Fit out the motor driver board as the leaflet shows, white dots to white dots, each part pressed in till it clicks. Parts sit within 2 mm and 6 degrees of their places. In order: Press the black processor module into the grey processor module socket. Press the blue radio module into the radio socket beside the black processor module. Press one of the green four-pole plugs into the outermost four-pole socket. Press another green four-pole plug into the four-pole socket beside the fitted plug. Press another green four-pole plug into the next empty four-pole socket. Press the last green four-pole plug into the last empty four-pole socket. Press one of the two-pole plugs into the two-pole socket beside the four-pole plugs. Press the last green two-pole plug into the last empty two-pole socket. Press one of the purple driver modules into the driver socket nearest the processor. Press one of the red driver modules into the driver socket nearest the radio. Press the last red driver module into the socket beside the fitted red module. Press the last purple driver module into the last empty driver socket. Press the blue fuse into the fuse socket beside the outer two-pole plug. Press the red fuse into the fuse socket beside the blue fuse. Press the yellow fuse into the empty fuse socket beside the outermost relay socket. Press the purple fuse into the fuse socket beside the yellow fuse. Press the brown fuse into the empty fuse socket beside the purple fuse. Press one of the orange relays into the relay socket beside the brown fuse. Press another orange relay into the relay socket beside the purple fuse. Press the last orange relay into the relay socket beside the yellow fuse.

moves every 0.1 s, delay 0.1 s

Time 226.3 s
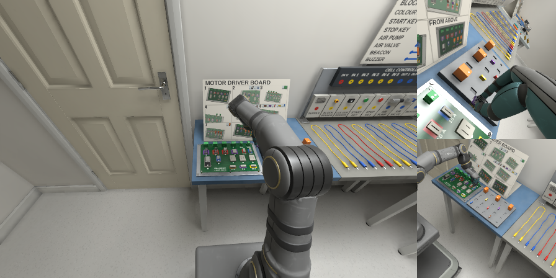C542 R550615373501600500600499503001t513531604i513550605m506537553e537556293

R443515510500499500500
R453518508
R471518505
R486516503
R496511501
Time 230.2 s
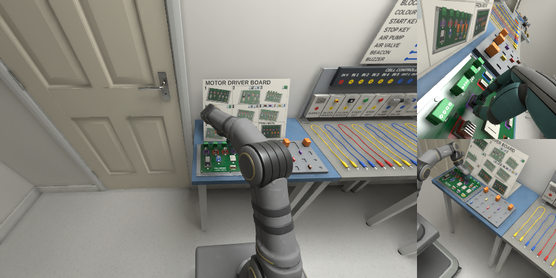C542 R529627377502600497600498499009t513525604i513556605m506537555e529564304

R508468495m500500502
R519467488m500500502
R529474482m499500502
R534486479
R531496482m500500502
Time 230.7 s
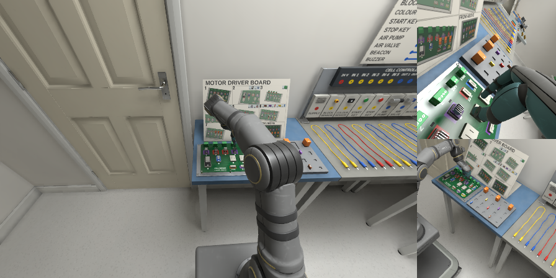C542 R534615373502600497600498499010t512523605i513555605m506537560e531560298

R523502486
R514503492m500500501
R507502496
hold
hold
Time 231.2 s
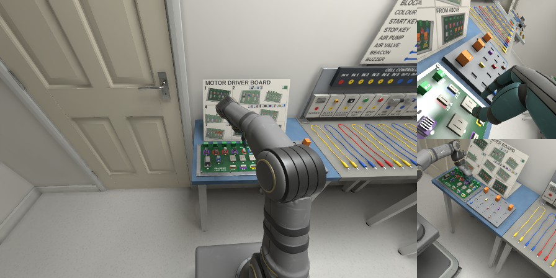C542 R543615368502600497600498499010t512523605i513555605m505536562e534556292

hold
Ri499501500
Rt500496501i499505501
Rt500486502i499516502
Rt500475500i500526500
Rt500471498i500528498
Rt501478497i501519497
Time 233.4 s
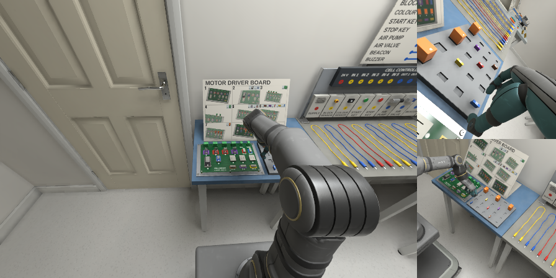C542 R563621351500600499600500502026t514509599i515557592m505536562e536551273

R507518496t500510495
R502510499t501510497
Rt501509499
Rt501511500
Rt500504498i501494497m500500499
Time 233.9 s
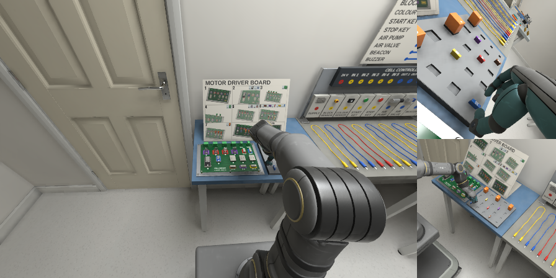C542 R569627352500600500600500503015t514518591i515553592m505536562e539550276

Rt500499500i500500499m500500501
Rt501502500i500501500m500500501
R501503501500499500500m500500501
R501508501
R501512500t500506497i501494497m500500499
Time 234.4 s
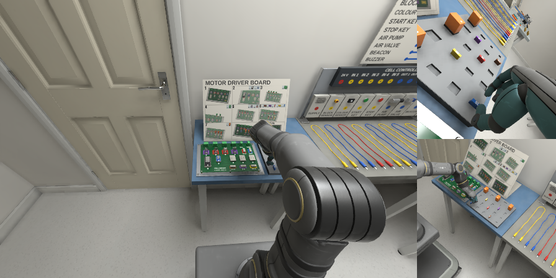C542 R567628348500600500600500503008t515524591i515553591m505536563e537551272

R500514500t501512494i502488494m500500497
R500513500t499500500i500501501m500501500
R500510500t500497502m500500501
R500506501
Rt500495503
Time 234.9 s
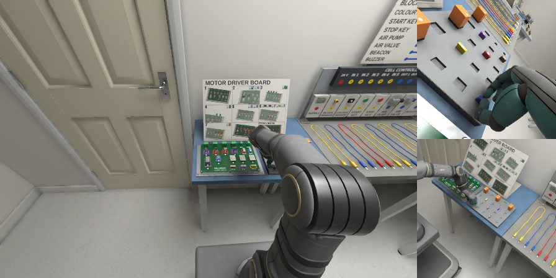C542 R569631352500600500600500504000t515530588i515550591m505537562e539550278

Rt500498504i500497500
Rt500501504i500495500
Ri500495500
Ri501495500
R501504500t500499504i501495500
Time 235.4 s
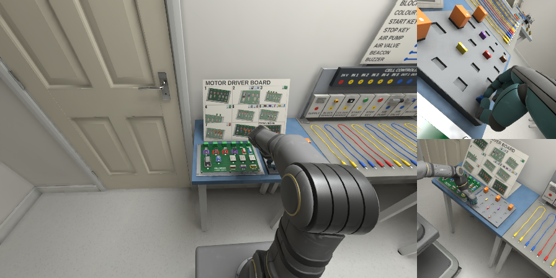C542 R567633348500600500600500504000t515533587i515549592m505536562e537551274

Rt500499503i500499500
Rt500500503
hold
Rt500500503i500500499
Rt500500503
hold
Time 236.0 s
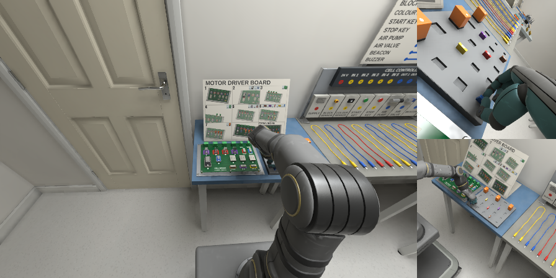C542 R567632348500600500600500504000t514535587i515548592m505536563e537551274

Rt500500503
Rt500497503
Rt501498502i501496498m500500499
Rt501501500i501493496m500500497
Rt502504499i502491495
Rt501503500i501494497m500500497
Rm500500497
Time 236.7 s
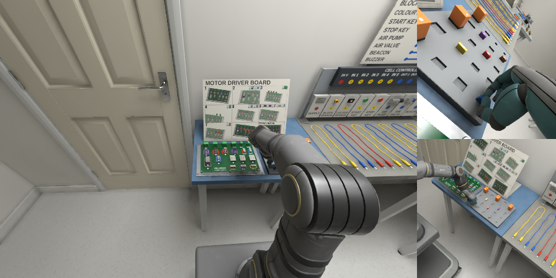C542 R567633348500600500600500504000t515535587i516546591m505536560e537551274

Rt500499502i499498499
Rm500500498
hold
hold
R500500500
R500494500m500500501
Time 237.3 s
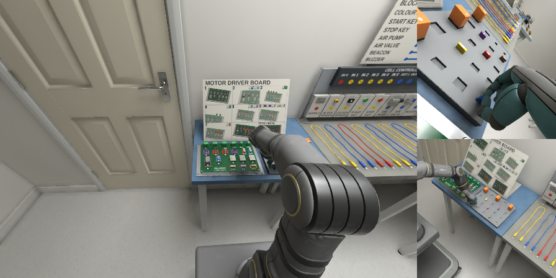C542 R567633348500600500600500504000t515536586i516545591m505536557e537551274

R500483501
R499472503500500499500
R491468512500500498500t500502501i500497499
R482472524500501497500t501502500i501496498m500501499
R473483535499502496500t501503499
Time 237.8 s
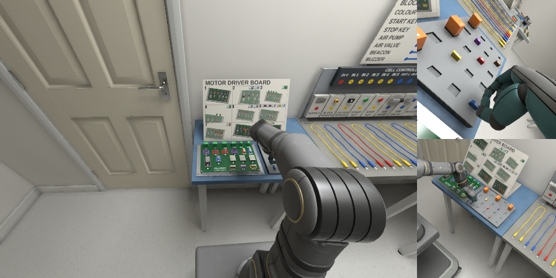C542 R566625349501600500600499504000t515535588i516544591m505536558e537551272

R468494541499503496500t501504498i501495497m500501498
R466503544499503496500i501494497m500500498
R466508543500503496500t500503499i500496498m500500498e494522548
R470512539500503496500t500500501i500499500m500500498
R475514532500502496500m500500499
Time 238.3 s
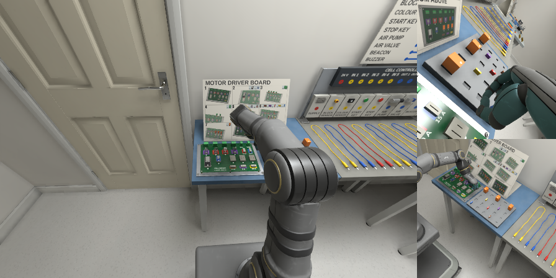C542 R555621369506600499600494500000t515535589i516544591m505537555e537555292

R484514521m500500501
R492513511m500500502
R498508503m500500502
Rm500500502
hold
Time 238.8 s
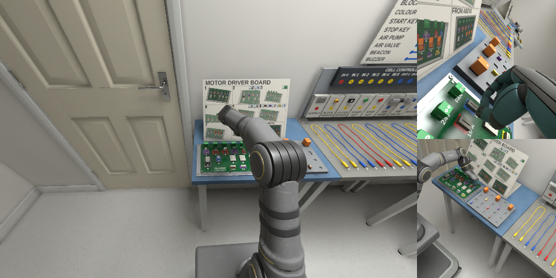C542 R549626377510599498599490498000t515534590i516544592m505537556e534562302

hold
R501495500i500499499
R502491498t500497501i500503500m500499503
R508486491500499501500t500493501i499507500m500499504
R515484481500499502500t500492501i499508500m500500504
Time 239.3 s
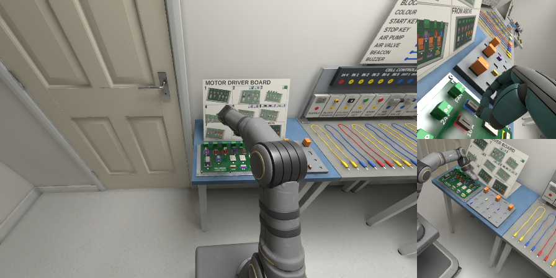C542 R549625377510599499599490499000t515534590i516545592m505537557e534562301

R524485470500498504500m500500502
R531489462501498505500m500500502
R535493457501497505500
R536497456501497504500
R532501459500498504500
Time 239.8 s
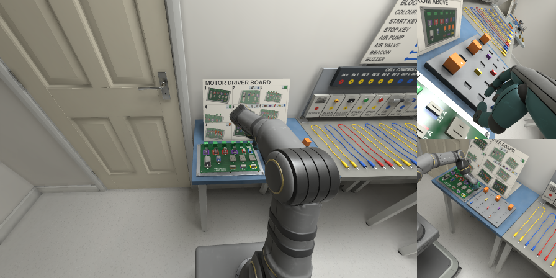C542 R558620365505600500600495501006t515527591i515553592m505536562e538553287

R527505465500498504500
R519508477
R511509487
R504507495
hold
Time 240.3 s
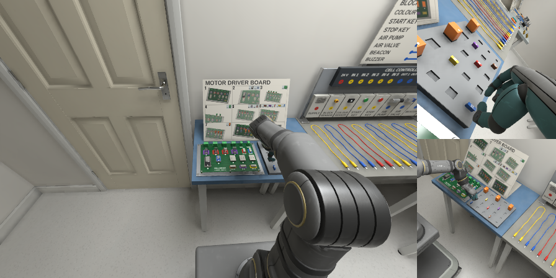C542 R567623349500600501600500504006t515526591i515553592m505536562e537551271

hold
hold
R501508501
R501516501
R501522500
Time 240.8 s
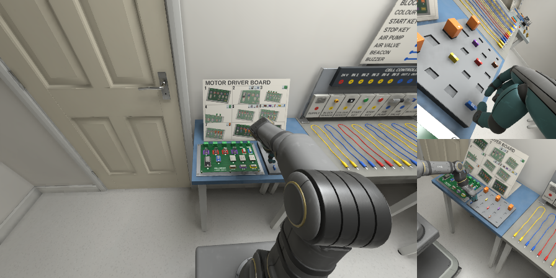C542 R567625348500600500600500504006t515526591i515553592m505536562e537551271

R500522500
R500518500
R500513500
R500507501
hold
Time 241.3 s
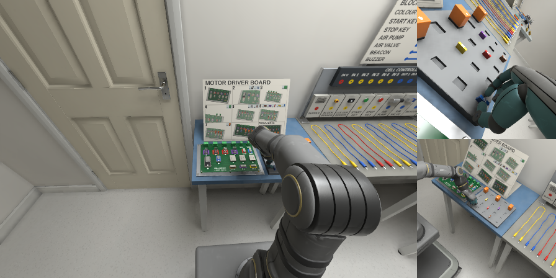C542 R569632352500600500600500504006t515526591i515553592m505536562e539550277

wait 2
Rt500504500i500497500
Rt500506500i501495500
hold
Ri501495500
Rt500502500i500495500
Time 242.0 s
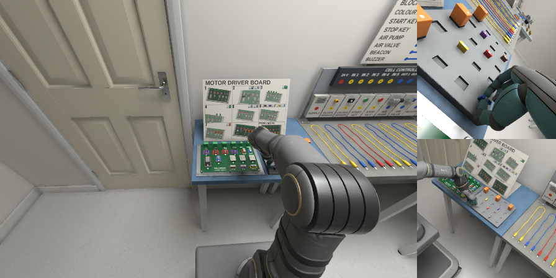C542 R567634348500600500600500504000t515531591i516549592m505536562e537552274

Rt500498499i500499499
Rt500502498i500497498m500500499
Rt501506496i501495496m500500497
Rt501508495i501493496
Rt501507496m500500497
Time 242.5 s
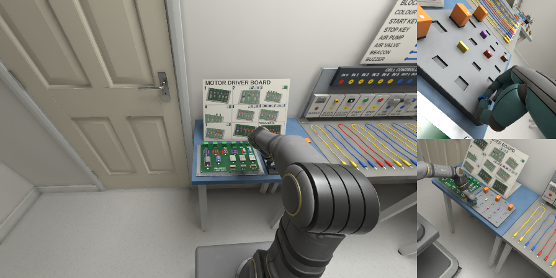C542 R569632352500600500600500504000t515532590i516546591m506536561e539550278

Rt501508496i502493496m500500497
hold
Rm500500497
Ri500492496
hold
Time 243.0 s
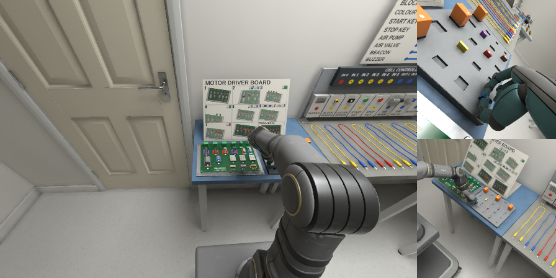C542 R567634348500600500600500504000t515533589i519546591m506536557e537552274

R500497500m500500498
R500493500
R499482502
R498470504i495492494m500501499
R490467513499501499500t502509496i496492495m500501499
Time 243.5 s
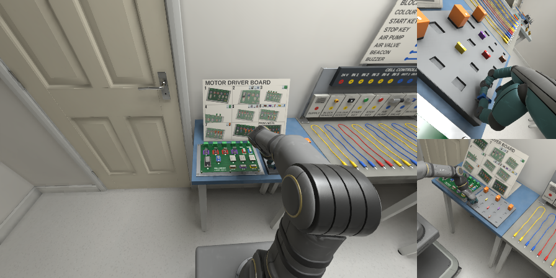C542 R569630352500600500600500504000t515533590i522544591m506536554e539550277

R478475529499502497500
R466488544499503496500
R460499553499503495500
R460507552499504495500
R465512546499503495500
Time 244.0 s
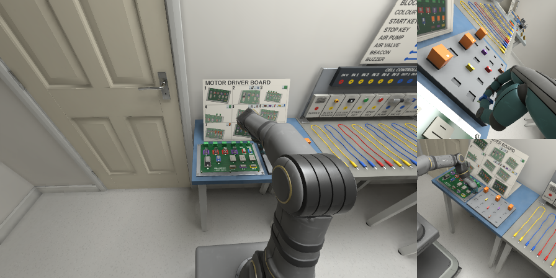C542 R558622360504600499600496501000t514533590i516545592m506537553e536554283

R473515534500503496500
R485516521
R493513509
hold
hold
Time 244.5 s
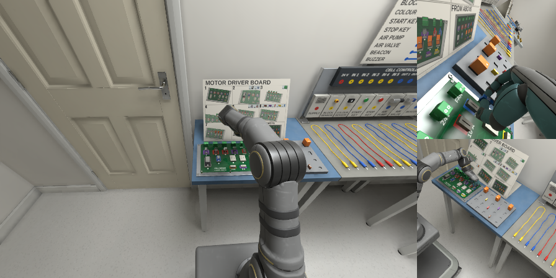C542 R549627377509600498600491497000t514532590i516545592m506537553e534562302

Rt505509495i502492495
hold
hold
Rt502509495i498491493
hold
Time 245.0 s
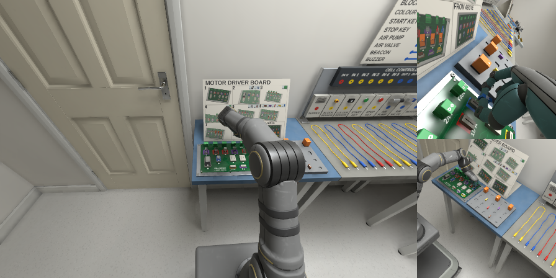C542 R549628377509600498600491498000t516533590i521545592m506537553e534562302

R500501500503504501500
R500503500505508501500
R500505500505507501500
R500506500503504501500i500491495
hold
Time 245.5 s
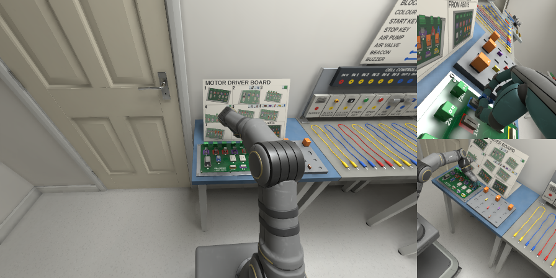C542 R549629377508600502599492491000t515533590i518545591m506537553e534562302

R501502500
hold
Rt503509495i501492495
hold
hold
R501499500t503508496i502493496
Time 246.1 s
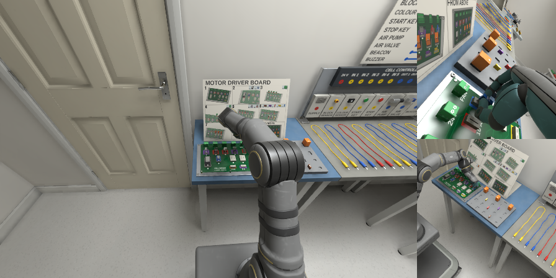C542 R549629378508600503599493490000t515532590i516545592m506537553e534562302

R501497500500499500500i501494496
R501497500500493499500t502507497
R502498501500486498500t502506497
R501499501500487498500t501506497i501495497
hold
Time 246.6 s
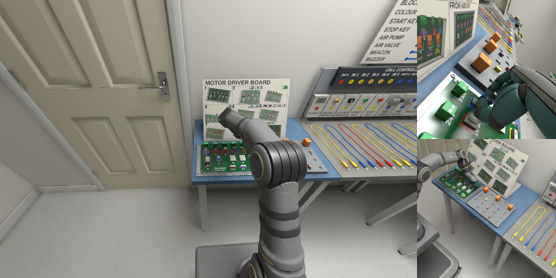C542 R549629378509600504600491499000t517532590i516545591m506537553e534560300

R500500500500497499500
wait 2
R501499500
Rt501505498
hold
R502499500
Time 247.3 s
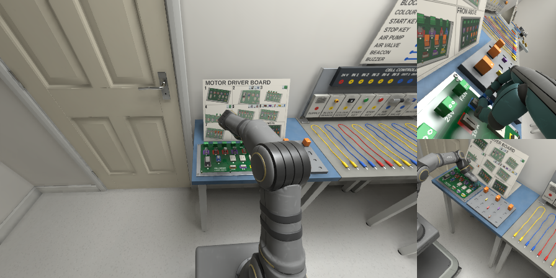C542 R549629378510599504599490504000t516532590i516545591m506537553e534560299

hold
hold
hold
hold
R500500500502496502500
R500500500504492503500
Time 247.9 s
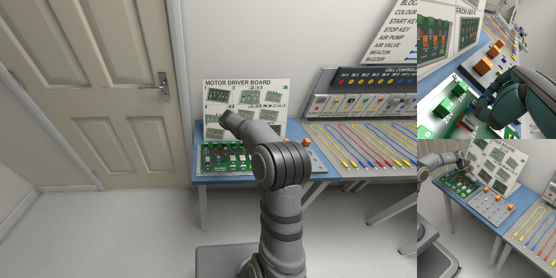C542 R549628378510599504599490504000t516532591i516545591m506537553e534560299

R500500500505489505500
R500500500505489505500
R500500500503492504500
R500501500
R500502500
